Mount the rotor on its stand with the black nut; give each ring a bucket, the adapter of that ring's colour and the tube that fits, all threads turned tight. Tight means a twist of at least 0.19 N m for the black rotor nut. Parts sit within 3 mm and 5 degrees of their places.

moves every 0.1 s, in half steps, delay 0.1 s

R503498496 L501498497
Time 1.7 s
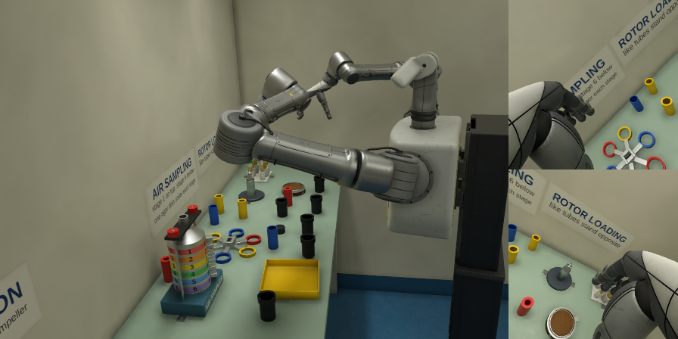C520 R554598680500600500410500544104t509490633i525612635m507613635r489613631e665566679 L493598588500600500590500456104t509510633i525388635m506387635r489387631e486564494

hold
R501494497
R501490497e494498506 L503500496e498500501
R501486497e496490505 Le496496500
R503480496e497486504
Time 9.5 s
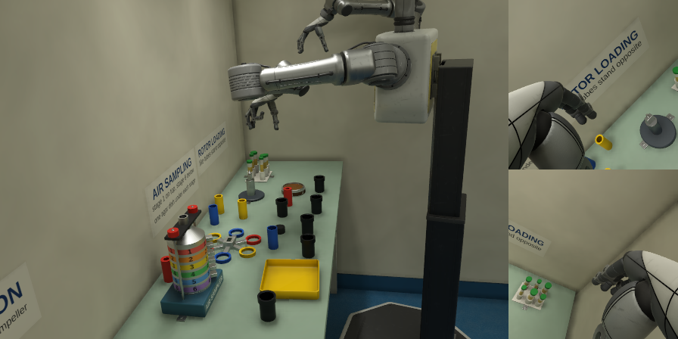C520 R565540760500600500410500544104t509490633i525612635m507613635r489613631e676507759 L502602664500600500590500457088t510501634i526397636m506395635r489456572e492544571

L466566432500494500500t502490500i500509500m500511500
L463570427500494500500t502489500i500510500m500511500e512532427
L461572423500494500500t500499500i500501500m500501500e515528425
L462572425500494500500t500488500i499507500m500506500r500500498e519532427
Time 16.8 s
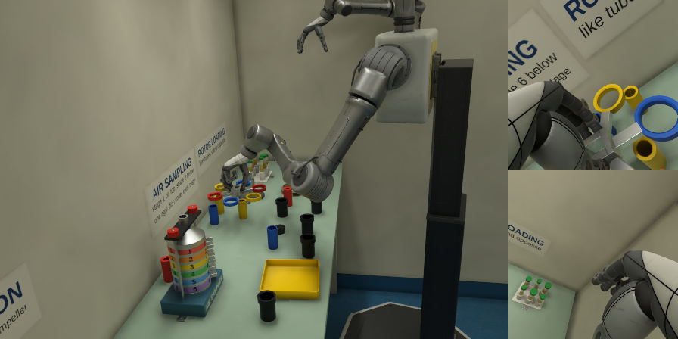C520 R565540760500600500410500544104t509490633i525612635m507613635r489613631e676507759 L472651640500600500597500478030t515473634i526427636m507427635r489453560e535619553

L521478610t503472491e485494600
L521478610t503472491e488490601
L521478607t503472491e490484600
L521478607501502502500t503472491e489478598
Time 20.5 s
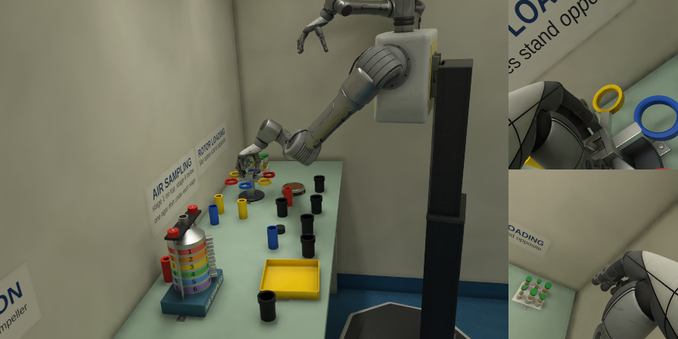C520 R565540760500600500410500544104t509490633i525612635m507613635r489613631e676507759 L483662701500600500598500478030t515473634i525427636m506427636r489453560e535610610

Lt504472491
Lt504472491
Rr500491501 Lt504472491
Rr499460495 Lt504472491
Ri501500500r500434467 Lt504472491
Rr500444446 Lt504472491
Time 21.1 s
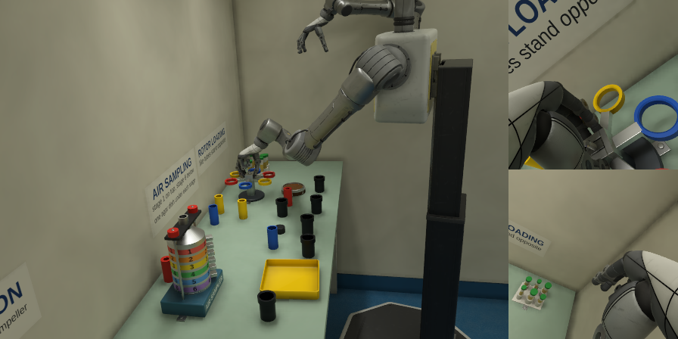C520 R565540760500600500410500544104t509490633i525612635m507613635r488585630e676507759 L483662701500600500598500478030t515473634i526427636m507427636r489453560e535610610

Rr502473451 Lt504472491
Rr501496473 Lt504472491
Rr501500490 Lt504472491
Rr500500495 Lt504472491
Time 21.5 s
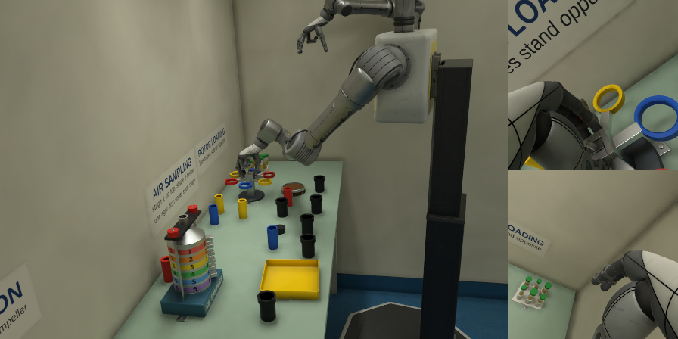C520 R565540760500600500410500544104t509490633i526612635m507613635r489543575e676507759 L483662701500600500598500478030t515473634i526427636m507427636r489453560e535610610

L501498497t502485496i499507498m500507497
L501496497t500499500i500501500m500501500
L503494496t500501500i500499500m500499500
L503492496
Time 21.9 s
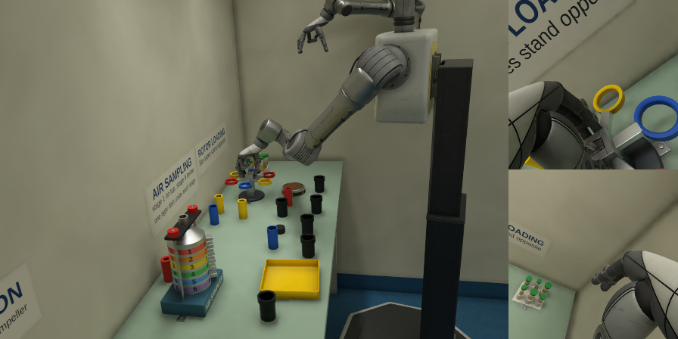C520 R565540760500600500410500544104t509490633i526612635m507613635r489543571e676507759 L483662701500600500598500478033t514475634i526426636m507426636r489453560e535609610

L502482495t500500499i500499500m500499500
L501468493t500501500
L496458477t499504500i500495500m500495500e481494483
L489454451t499507500i500492499m500493499r500502505e475502459
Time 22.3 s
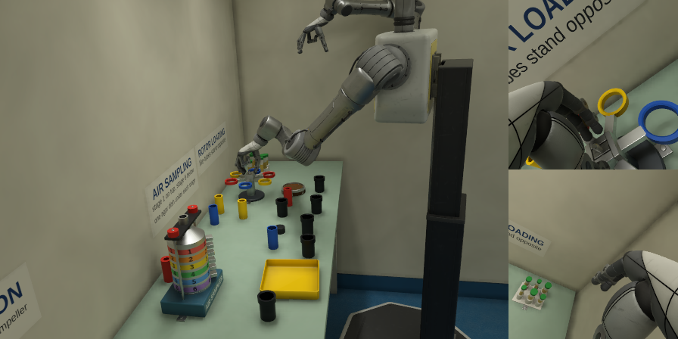C520 R565540760500600500410500544104t509490633i526612635m507613635r489543571e676507759 L483658701500600500598500478035t514476634i526425636m507424636r489453560e535609610

L482454423t499509500i500490499m500490499e474510437
L477456405t498510500i500490500m500490500r500501506e475514422
L473458396t498510500i500490500m500489500r500501506e476512417
L472462394t499509500i500491500m500491500r500501505e481510417
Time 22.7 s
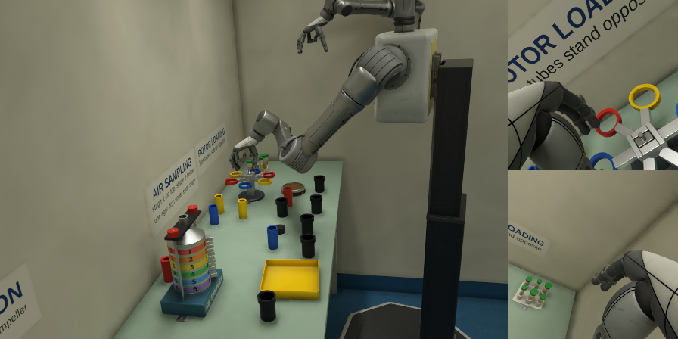C520 R565540760500600500410500544104t509490633i526612635m507613635r489543571e676507759 L479649685499600500598501478058t513486634i526412635m507412636r489455566e530611597

L475464395r500501504e483504418
L473464396r500501502e483500418
L473464396499498498500e486498418
L474466393e488496417
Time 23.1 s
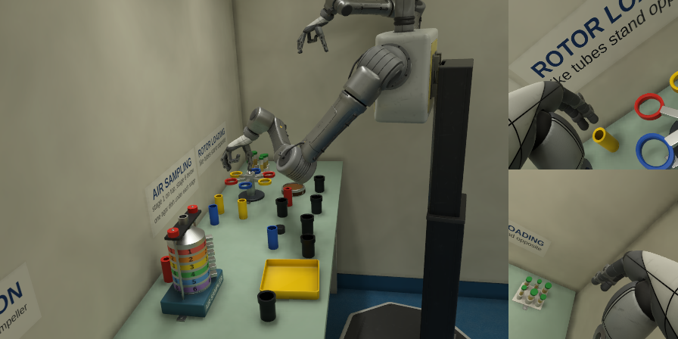C520 R565540760500600500410500544104t509490633i526612635m507613635r489543571e676507759 L474641664499600500598501478072t511493634i526405635m507405635r489456571e526613578

L474464393e490490416
L472464394
L473464396
L473464396
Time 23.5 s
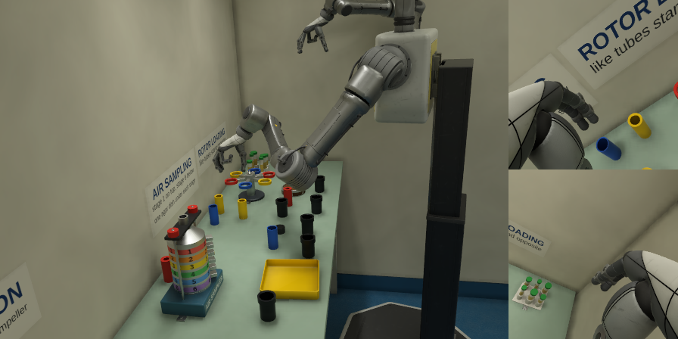C520 R565540760500600500410500544104t509490633i526612635m507613635r489543571e676507759 L468634642500600500598500479072t511493634i526405635m507405635r489457571e525612560

L475462395
L475464395e500472418
L473464396
L472464394500500500500
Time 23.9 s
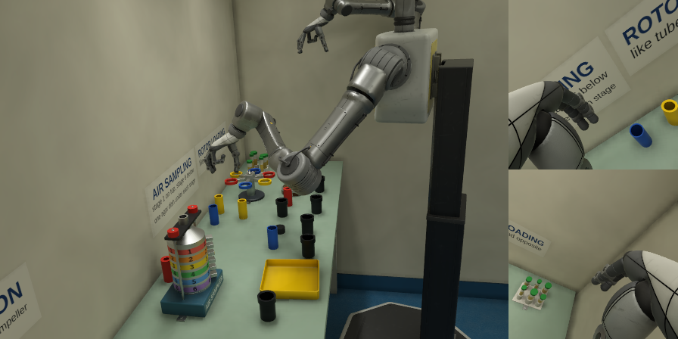C520 R565540760500600500410500544104t509490633i526612635m507613635r489543571e676507758 L463627621500600500598500479072t511493634i526405635m507405635r489457571e525608543

L475464395
L476464396
L476466404
L478470412
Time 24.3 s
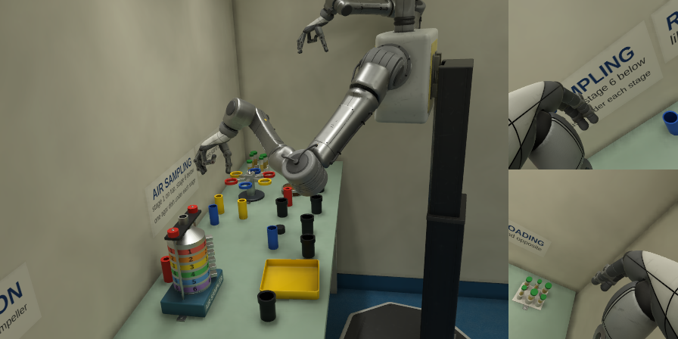C520 R565540760500600500410500544104t509490633i526612635m507613635r489543571e676507759 L457620600500600500598500479072t511493634i526405635m507405635r489457571e528602526

L483474429
L489480449
L494488469
hold
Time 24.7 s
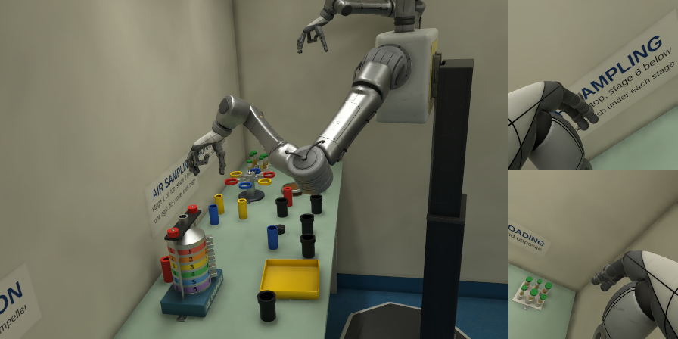C520 R565539760500600500410500544104t509490633i526612635m507613635r489543571e676507759 L454615587500600500598500479072t511493634i526405635m507405635r489457571e530596516

hold
hold
hold
hold
hold
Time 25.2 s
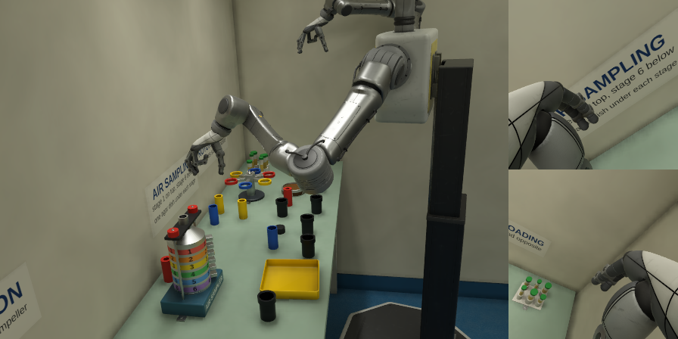C520 R565540760500600500410500544104t509490633i526612635m507613635r489543571e676507759 L453615586500600500598500479072t511493634i526405635m507405635r489457571e531595515

L502500499
hold
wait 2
R493498483500498500500t501505501i500496501m500497500
R480498465500496500500t501509501i500493501m500493500
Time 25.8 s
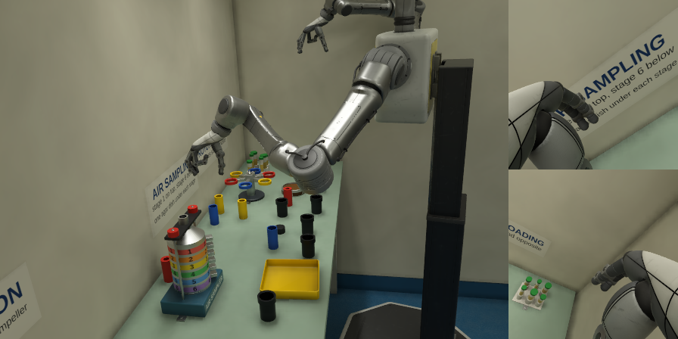C520 R565540760500600500410500544104t509490633i526612635m507613635r489543571e676507759 L453615586500600500598500479072t511493634i526405635m507405635r489457571e531596515

R463498443500494500500t502511500i500490500m500490500
R450500427500492500500t502510500i500490500m500489500
R439500413500488500500t502509500i500491499m500489500
R435500406500486500500t502510500i500491500m500489500
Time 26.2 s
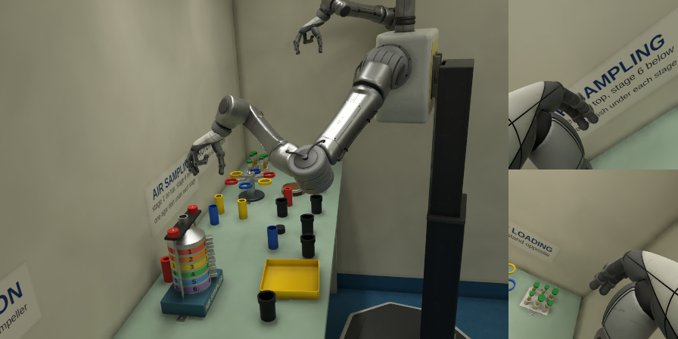C520 R558540750500600500409500541084t511502634i526601636m506602635r489543571e663517766 L453615586500600500598500479072t511493634i526405635m507405635r489457571e531596515

R438502402500486500500t501505500i500491500m500494500
R441504400500486500500t501504500i500496500m500495500
R444512401500486500500t500502500i500499500m500498500
R444520401500486500500t501515499i499495500m500492499r500501498
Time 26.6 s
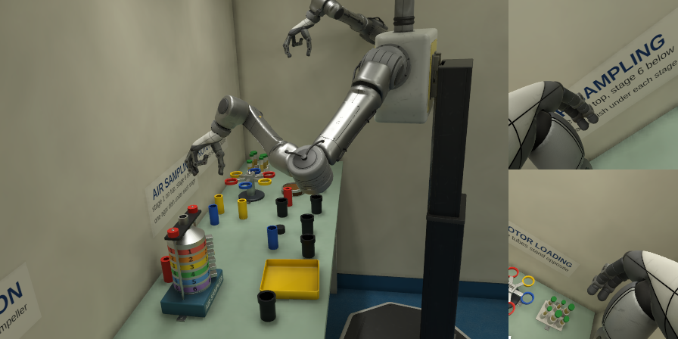C520 R545540730500600500405500532066t512510634i526590636m506592635r489543571e636526771 L453615586500600500598500479072t511493634i526405635m507405635r489457571e531596515

R448532403498488501500t500501500i500498500m500498500r501500500
R451540406498488501500t500507500i500495500m500496500r501500500
R459548406498486501500t499494501i500501500m500502501r500500501
R464554408499486503500t499496500
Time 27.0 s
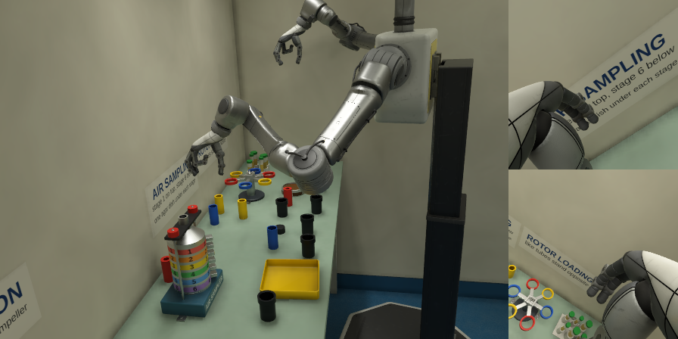C520 R533547710501600500403501523055t513516634i525588636m506588635r490543571e612531767 L453615586500600500598500479072t511493634i526405635m507405635r489457571e531596515

R471562411499486503500i500502500
R474570416498486501500
R479578422500486500500
R483582425500486500500
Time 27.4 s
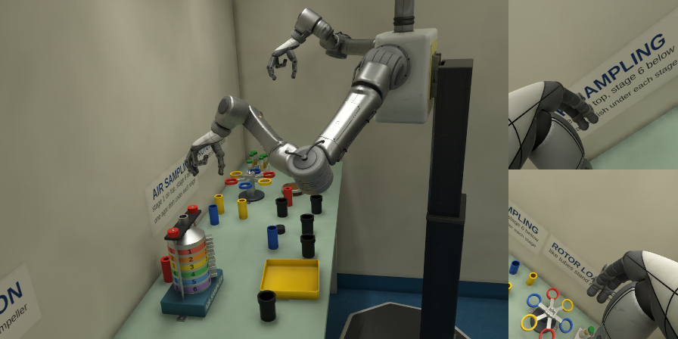C520 R526559691500600500401500513060t512512634i525588636m506589636r489544571e594539761 L453615586500600500598500479072t511493634i526405635m507405635r489457571e531596515

R488586426498486501500
R490588430498488501500
R493588430499488503500
R493588430498486501500e469562460
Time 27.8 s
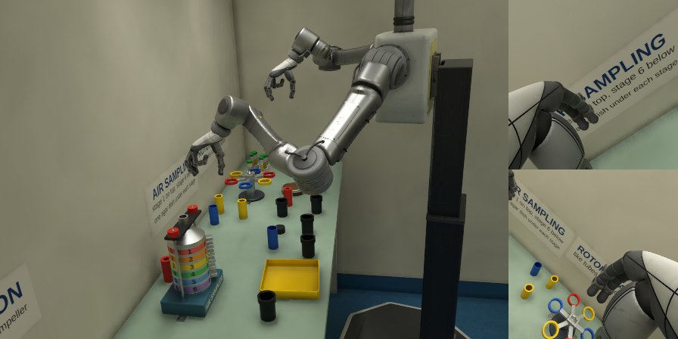C520 R522577676501600500400501504061t512512634i525589636m506589636r489544571e584553753 L453616586500600500598500479072t511493634i526405635m507405635r489457571e531596515

R491590431498486501500
R490588430498486501500
R491588431500488500500
R491588431500488500500
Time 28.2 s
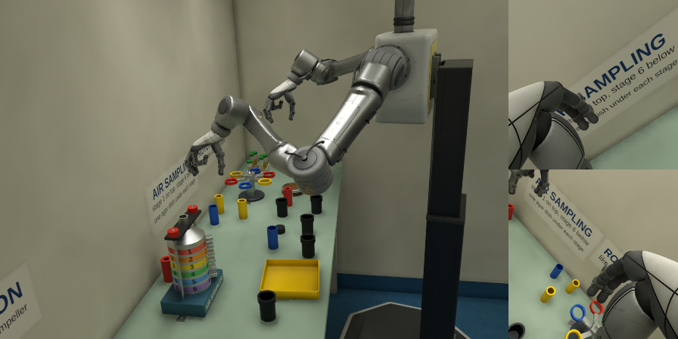C520 R519596661500600500400500494061t512512634i525589636m506589636r489544571e577566744 L453615586500600500598500479072t511493634i526405635m507405635r489457571e531596515

R491590431499486503500
R490588430499486503500
R490588432498486501500e488550450
R490588432498488501500e489546449
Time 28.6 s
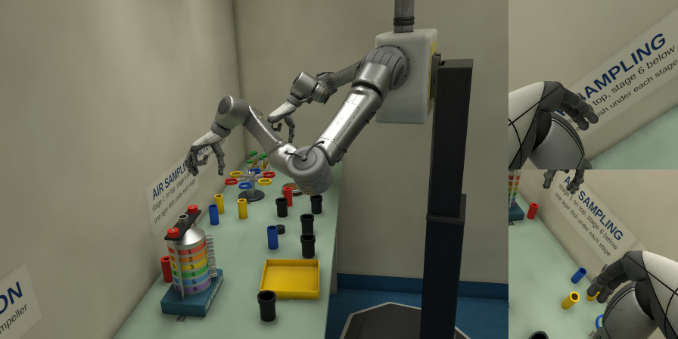C520 R517615646500600500401500484061t512512634i525589636m506589636r489544571e573579733 L453615586500600500598500479072t511493634i526405635m507405635r489457571e531596515

R490588432498488501500e493548447
R490590432498486501500e494548444
R491592434498486501500e495546443
R490592437498488501500e498544444
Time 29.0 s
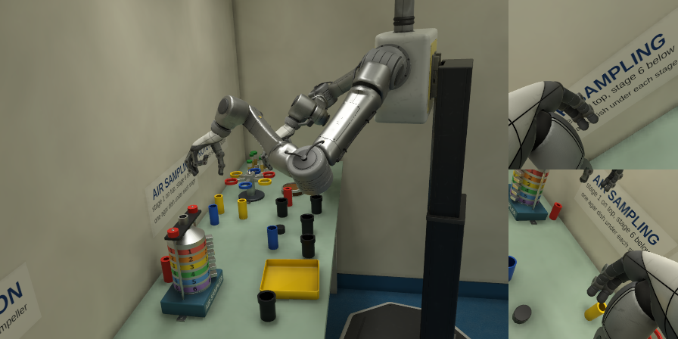C520 R514634632501600500403501475061t512512634i525589636m506589636r489544571e571589721 L453616586500600500598500479072t511493634i526405635m507405635r489457571e531596515

R490594441498488501500e503544443
R491598448499488503500e506542446
R493604458499486503500
R495604466498488501500
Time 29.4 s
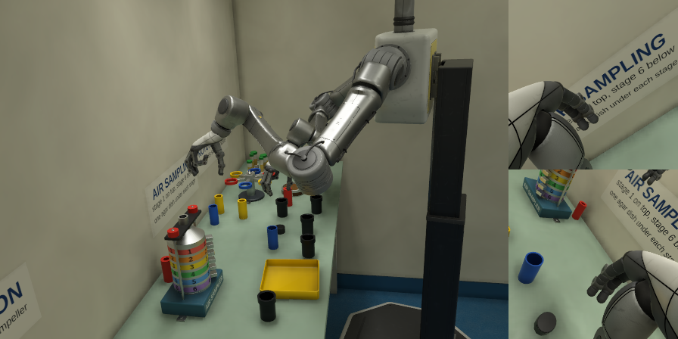C520 R512654619501600500406501466061t512512634i525589636m506589636r489544571e571597709 L453615586500600500598500479072t511493634i526405635m507405635r489457571e531596515

R497600479498490501500
R499588489498492501500e516530468
R499566498e511520478
R499542503
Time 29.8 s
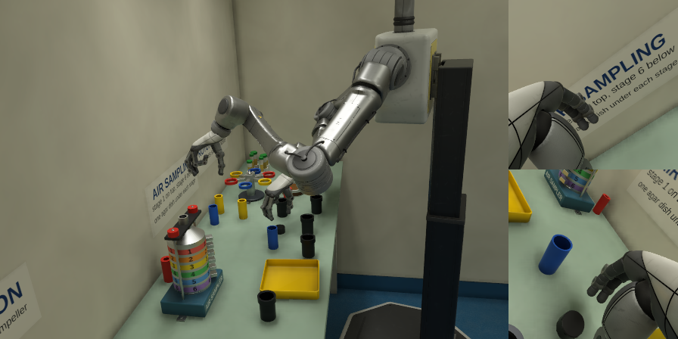C520 R511674612501600500409501458061t512512634i525589636m506589636r489544571e574605700 L453615586500600500598500479072t511493634i526405635m507405635r489457571e530596515

R500522504
hold
hold
hold
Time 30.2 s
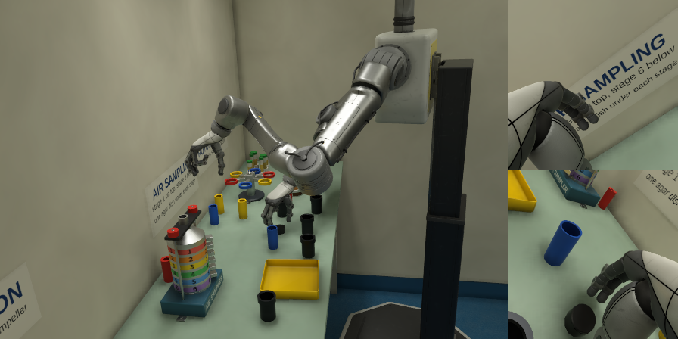C520 R511680613500600500409500458061t512512634i525589636m506589636r489544571e576608699 L453615586500600500598500479072t511493634i526405635m507405635r489457571e530596515

hold
hold
R504496503
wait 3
Re509510495
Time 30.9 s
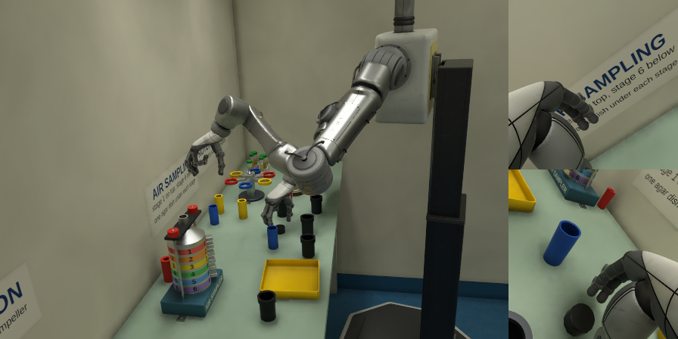C520 R511680613500600500409500458061t512512634i525589636m506589636r489544571e576608699 L453615586500600500598500479072t511493634i526405635m507405635r489457571e530596515

Re529530486
R504498500e546546479
Re552550471
Re552548466
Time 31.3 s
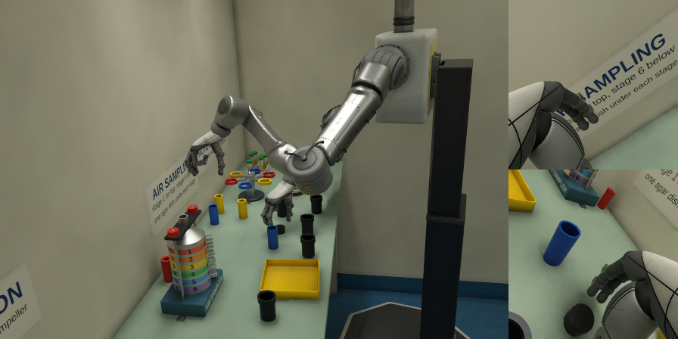C520 R511680613501600500409500458061t512512634i525589636m506589636r489544571e581613697 L453615586500600500598500479072t511493634i526405635m507405635r489457571e530596515

Re535530473
hold
hold
hold
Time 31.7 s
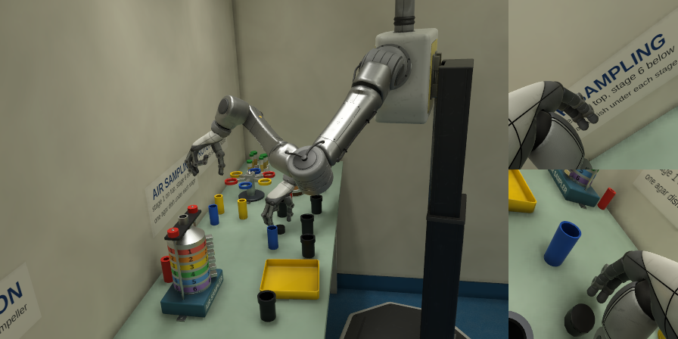C520 R511680613500600500409500458061t512512634i525589636m506589636r489544571e589619692 L453615586500600500598500479072t511493634i526405635m507405635r489457571e531596515

hold
R502512499t500502500i500499500m500498500
R501526497t501506500i500495500m500494500
R501528497t501509500i500492500m500491500
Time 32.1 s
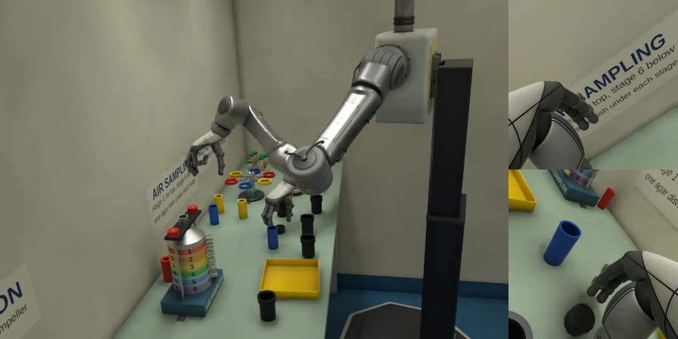C520 R511681613500600500409500458060t512512634i525588636m506589636r489544571e589620692 L453615586500600500598500479072t511493634i526405635m507405635r489457571e531596515

R502520499t502511500i500490500m500490499
R503510501t502511500i500489499m500489499
Rt502510500i500494500m500494500
Rt500502500i500495500m500495500
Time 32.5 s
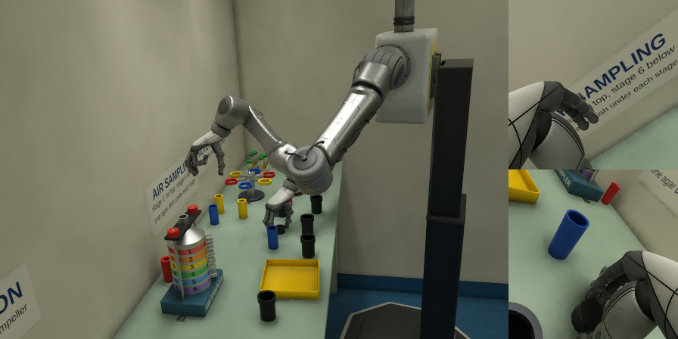C520 R510686612500600500409500458037t514524634i525578635m506577635r489544571e590621690 L453616586500600500598500479072t511493634i526405635m507405635r489457571e531596515

R503498501501500502500t500502499i500499499m500499499
Rt500509498i499495499m500496498r500500498
R503494501t501517495i499493498m500493497r500500497
R501480502t501518496i499492499r500500497
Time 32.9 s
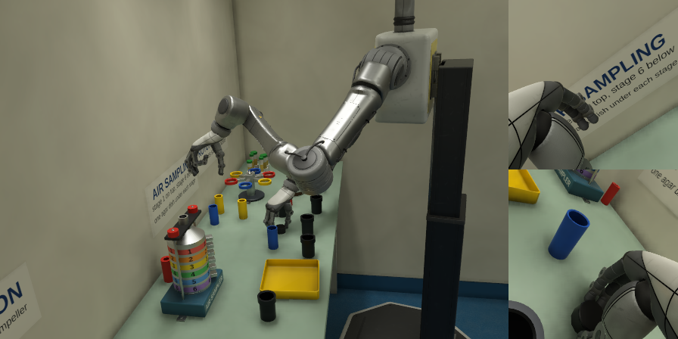C520 R511686612500600500409500458034t514525634i526575635m506575635r489544571e590621690 L453615586500600500598500479072t511493634i526405635m507405635r489457571e531596515

R499462507t501518496i499490498m500491498r500500497
R495444524500498500500t501516496r500500497
R490436547t501516496m500490497r500500497
R481438573500496500500t501517496m500491497r500501497
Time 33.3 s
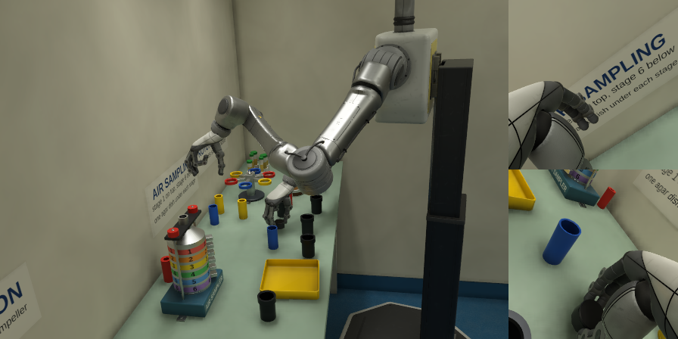C520 R510679614500600500409500458032t515527634i526575635m507574635r489544567e589619693 L453616586500600500598500479072t511493634i526405635m507405635r489457571e531596515

R475444590t501517496r500501497e481460580
R473454598500496500500t501517496i499491498r500501497e483454583
R472460601t501517496r500501497
R471462604499496498500t501517496
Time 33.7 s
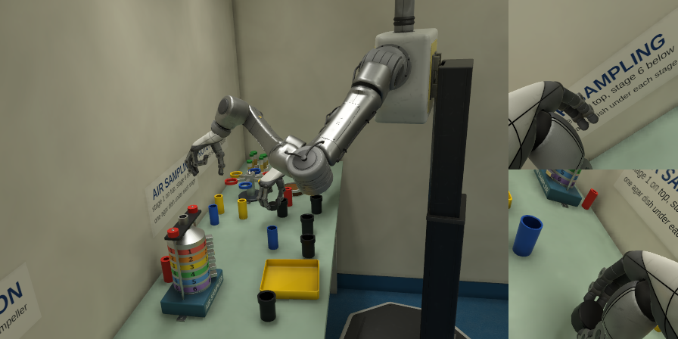C520 R505668631499600500410499456032t515527634i526574635m507574635r489545563e586612709 L453616586500600500598500479072t511493634i526405635m507405635r489457571e531596515

R470462602t501517496r500501498
R472464601500496500500t501517496r500501499
R473464603t501517496
R471462604500496500500t501517496
